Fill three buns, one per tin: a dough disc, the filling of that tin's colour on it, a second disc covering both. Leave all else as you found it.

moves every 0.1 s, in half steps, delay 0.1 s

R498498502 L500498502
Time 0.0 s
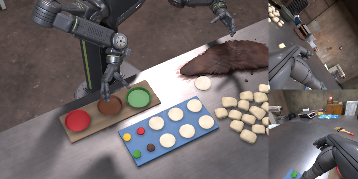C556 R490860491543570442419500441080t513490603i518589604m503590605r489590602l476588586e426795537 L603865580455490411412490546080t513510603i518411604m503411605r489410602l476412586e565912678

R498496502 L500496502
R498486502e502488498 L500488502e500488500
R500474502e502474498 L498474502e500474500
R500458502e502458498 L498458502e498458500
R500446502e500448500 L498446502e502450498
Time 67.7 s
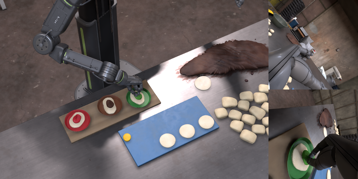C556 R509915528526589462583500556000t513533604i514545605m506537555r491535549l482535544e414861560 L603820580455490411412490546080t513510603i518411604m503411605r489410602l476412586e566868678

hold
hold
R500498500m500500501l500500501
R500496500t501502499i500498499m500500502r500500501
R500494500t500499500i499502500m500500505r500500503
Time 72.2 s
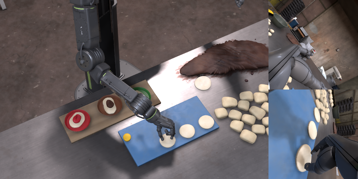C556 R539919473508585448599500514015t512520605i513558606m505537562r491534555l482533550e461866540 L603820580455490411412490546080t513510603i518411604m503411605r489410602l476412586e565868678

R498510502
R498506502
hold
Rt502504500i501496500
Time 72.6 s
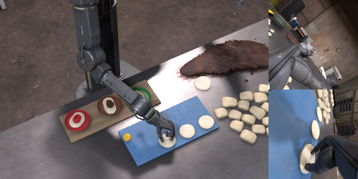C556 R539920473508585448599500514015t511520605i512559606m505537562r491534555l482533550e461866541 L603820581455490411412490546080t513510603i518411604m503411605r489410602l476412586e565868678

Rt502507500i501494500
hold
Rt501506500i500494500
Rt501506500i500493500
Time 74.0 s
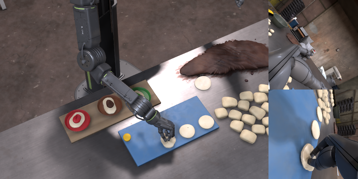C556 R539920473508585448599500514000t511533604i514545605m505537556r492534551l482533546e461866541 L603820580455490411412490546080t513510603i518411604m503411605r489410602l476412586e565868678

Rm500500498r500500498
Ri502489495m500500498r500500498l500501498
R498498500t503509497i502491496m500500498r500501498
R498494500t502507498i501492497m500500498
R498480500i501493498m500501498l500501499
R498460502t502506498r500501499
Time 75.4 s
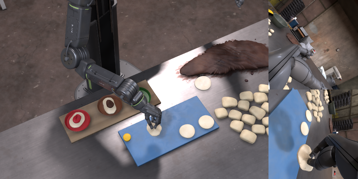C556 R519900479502586448600499502000t511532604i514544605m505537555r492535549l482535544e439867546 L603820580455490411412490546080t513510603i518411604m503411605r489410602l476412586e565868678

R363500538504524500500
R363502540502524502500i501495498
R363500540502524502500
R363500540502524500500
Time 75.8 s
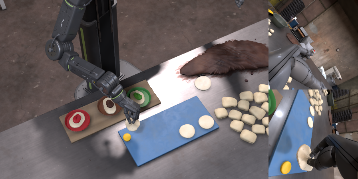C556 R497900485495587450599500489000t511532604i514545605m505537555r492535549l482535544e422866558 L603820580455490411412490546080t513510603i518411604m503411605r489410602l476412586e566868678

R363500538502524500500e421476586
R363502538502524500500e429474591
R363502538504524500500e435470591
R363500540504524500500
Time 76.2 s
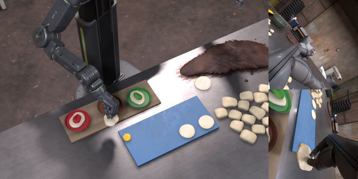C556 R475900491489587453597499476000t511532604i514545605m505537555r492535549l482535544e410862573 L603820580455490411412490546080t513510603i518411604m503411605r489410602l476412586e566868678

R363500540502524500500
R361500540502524500500
R371516536502522502500
R391540530502520502500
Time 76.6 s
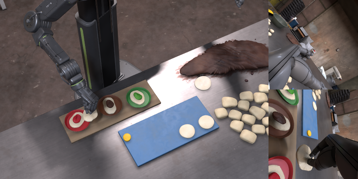C556 R452900498483588456593499464000t511532604i514545605m505537555r492535549l482535544e400854587 L603820580455490411412490546080t513510603i518411604m503411605r489410602l476412586e566868678

R422560522502514502500
R455566513
R479558506500504500500
R494540502e514514503
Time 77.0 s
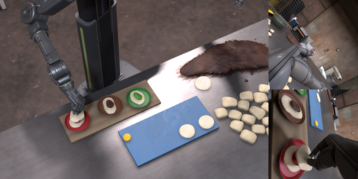C556 R442910500480588458591500458000t511532604i514545605m505537555r492535549l482535544e399853592 L603820580455490411412490546080t513510603i518411604m503411605r489410602l476412586e566868678

R498524502
R500510502
hold
hold
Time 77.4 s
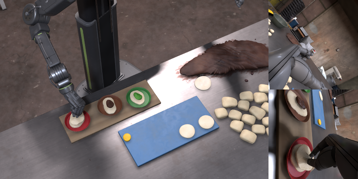C556 R442913500480588457591500458000t511532604i514545605m505537555r492535549l482535544e401854592 L603820580455490411412490546080t513510603i518411604m503411605r489410602l476412586e566868678

hold
Rt502505499i501496499m500500501r500500501l501500501
R500496500t502502500i500499500m500500504r500499503l501499503
R500494502t501499500i499503500l500500503
R500490502t501498500i499504500m500500505l500499504
R500486502t501498500i499504500m500500502r500500502l500499503
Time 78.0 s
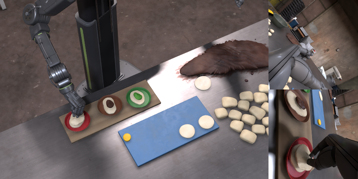C556 R442913500480588457591500458000t512531604i514547605m505537559r492534551l482534547e401854592 L603820580455490411412490546080t513510603i518411604m503411605r489410602l476412586e566868678

R500480502m500500502
R498472500m500500502r500500502
R498466500l500500501
R498464502r500500502
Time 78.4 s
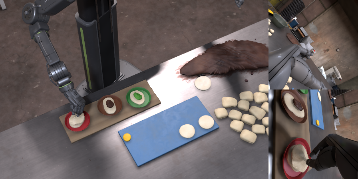C556 R442909500480588457591500458001t513530604i513550605m505537562r492534554l482533549e400853592 L603820580455490411412490546080t513510603i518411604m503411605r489410602l476412586e566868678

R500464502
R500474502
hold
Rr500499501
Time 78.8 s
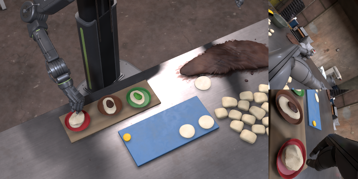C556 R442904500480588457591500458001t513530604i513550605m505537562r492534555l482533550e399851593 L603820580455490411412490546080t513510603i518411604m503411605r489410602l476412586e566868678

hold
hold
R514498499500498500500t500493500i500506500
R530496496500494500500t500491500i500509500
R557496494498490500500
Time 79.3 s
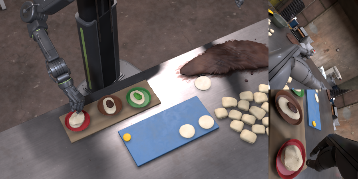C556 R444904500481588457591500459008t513525604i513554605m505537562r492533556l482533550e399852592 L603820580455490411412490546080t513510603i518411604m503411605r489410602l476412586e566868678

R577496490498486500500
R601496488498482502500
R619498485498478502500e544548443
R631500486498476500500
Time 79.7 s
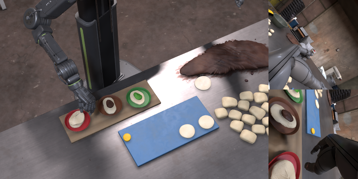C556 R459904498484588455594500467014t513521604i513559605m505537562r492533556l482533550e404858585 L603820580455490411412490546080t513510603i518411604m503411605r489410602l476412586e566868678

R636500484498476500500
R638500484498476500500
R638500484498476500500
R638500484498476500500e576536427
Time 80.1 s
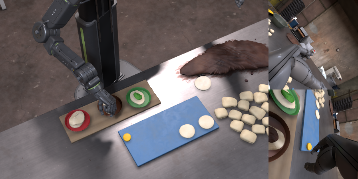C556 R482904495490587452598501480014t513521604i513559605m505537562r492533556l482533550e414865573 L603820580455490411412490546080t513510603i518411604m503411605r489410602l476412586e566868678

R636502484498474500500e581532432
R636502484496474498500
R636502484496474498500
R638500484498476498500
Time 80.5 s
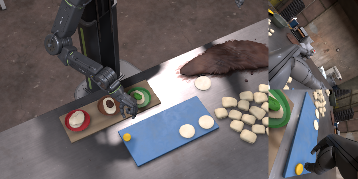C556 R505905492497586450600500494014t513521604i513559605m505537562r492533556l482533550e428870562 L603820580455490411412490546080t513510603i518411604m503411605r489410602l476412586e566868678

R638500484498476498500
R638500484498476498500
R637502486498474498500
R637502486498474498500e612494450
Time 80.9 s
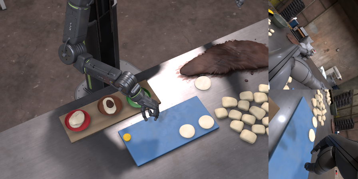C556 R528905489504586449600500508014t513521604i513559605m505537562r492533556l482533550e444871551 L603820580455490411412490546080t513510603i518411604m503411605r489410602l476412586e565868678

R636502484498474498500
R634504484498476498500
R625510485496478498500
R601526490498482498500
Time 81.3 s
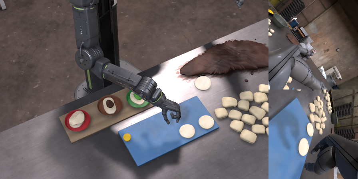C556 R550906486511585449598500521014t513521604i513559605m505537562r492533556l482533550e463868544 L603820580455490411412490546080t513510603i518411604m503411605r489410602l476412586e566868678

R573542493498486498500
R540546497
R518540501
R504524502
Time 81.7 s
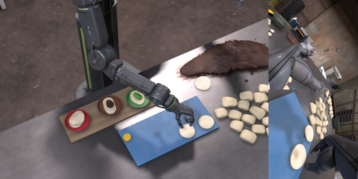C556 R560913485514585449596500527014t513521604i513559605m505537562r492533556l482533550e473865542 L603821580455490411412490546080t513510603i518411604m503411605r489410602l476412586e565868678

hold
hold
hold
hold
R498506500
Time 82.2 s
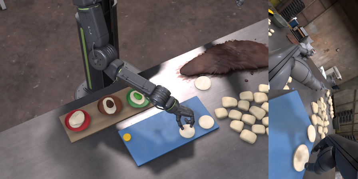C556 R560915485515585449596500527014t513521604i513559605m505537562r492533556l482533550e473865542 L603820580455490411412490546080t513510603i518411604m503411605r489410602l476412586e565868678

R500514498
R500526496
R502532498
R500528500
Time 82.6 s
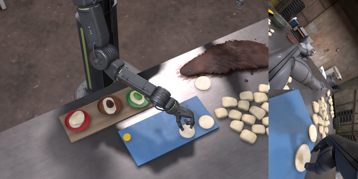C556 R560917484515585449596500527014t513521604i513559605m505537562r492533556l482533550e475865542 L603820580455490411412490546080t513510603i518411604m503411605r489410602l476412586e565868678

R500518500
R498510500i499500500
hold
hold
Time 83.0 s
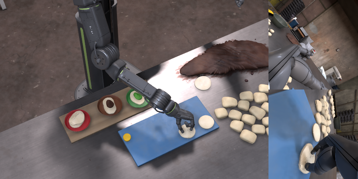C556 R561920484515585449596500527014t512521604i512559605m505537562r492533556l482533550e476865542 L603820581455490411412490546080t513510603i518411604m503411605r489410602l476412586e565868678

Rt501502500i500498500
R498504502t501504500i501495500
hold
Rt501504500i500495500
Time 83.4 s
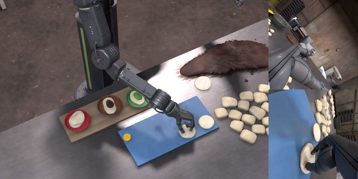C556 R561920484515584449596500527011t511523604i512556605m505537562r492533556l482533550e476865542 L603820581455490411412490546080t513510603i518411604m503411605r489410602l476412586e566868678

Ri500495500
Rt502503500i501495500
Rt502504500i501494500
Ri501494500
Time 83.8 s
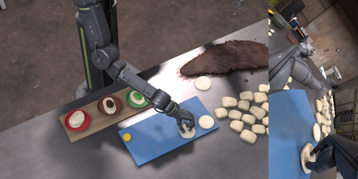C556 R561920484515584449596500527007t511525604i513553606m505537562r492533556l482533550e476865542 L603820581455490411412490546080t513510603i518411604m503411605r489410602l476412586e566868678

Rt501504500
Rt501505500
hold
Rt502502499i501494498
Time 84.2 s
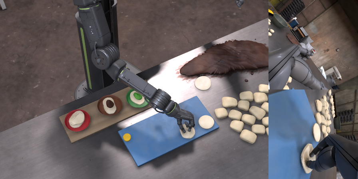C556 R561920484515584449596500527003t511528605i513550606m505537562r492533556l482533550e476865542 L603820581455490411412490546080t513510603i518411604m503411605r489410602l476412586e566868678

Rt502507498i502489497m500500499r500501499l500500499
Rt503512496i503484495m500500497r500500497l501500498
Rt503514496i503484494
Rm500500497l501500498
Rm500500497r500500498l500500498
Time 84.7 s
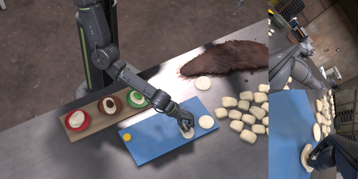C556 R561920484515584449596500527000t512531604i515544605m505537559r492533553l483533548e476865542 L603820581455490411412490546080t513510603i518411604m503411605r489410602l476412586e566868678

Rr500500498l500500498
Ri501488495m500500497r500500498l500500498
Rt501510497i500489496r500500498l500500498
Rt501509497i500490496m500500498r500500498
R496500502t501508498i500491497m500500498r500500498l500501498
R498494500t502507498i501492497
R496480500r499501499
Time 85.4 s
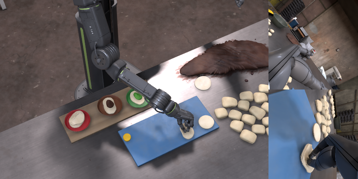C556 R561920484515585449596500527000t511531604i514544605m505537554r492533549l482534544e476865542 L603820581455490411412490546080t513510603i518411604m503411605r489410602l476412586e566868678

R498460500l500501499
R494434502t502507498l500501500
R490408505i501493498r500501500
R465402515m500500501e454508499
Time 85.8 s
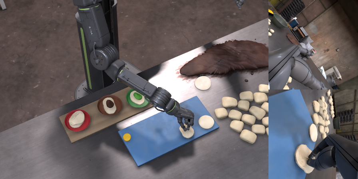C556 R561914484515585449596500527000t512531604i514543605m505537554r491534549l482535544e472865541 L603821580455490411412490546080t513510603i518411604m503411605r489410602l476412586e565868678

R434414529502502500500r500501500e427518509
R401440541504504502500e400524521
R380466551l500499501e381522529
R370486554506504502500e373516537
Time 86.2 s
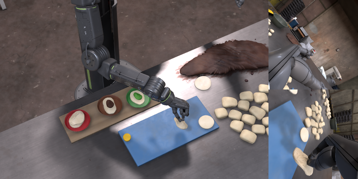C556 R550900489514585450597500526000t512530604i514543605m505537555r492535549l482535544e458868544 L603821580455490411412490546080t513510603i518411604m503411605r489410602l476412586e566868678

R365496556506504502500e370508542
R365500556506506500500
R365500556
R365500556506504502500
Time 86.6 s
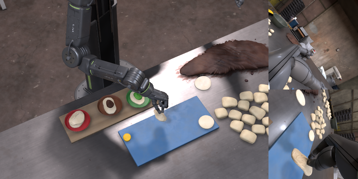C556 R528899498512587451597500523000t512530604i514543605m505537555r492535549l482534545e436869552 L603820580455490411412490546080t513510603i518411604m503411605r489410602l476412586e566868678

R365500556506504502500e375470559
R366500554506506502500m500500501e381462565
R365500556e384454574
R367500556504504502500e388444578
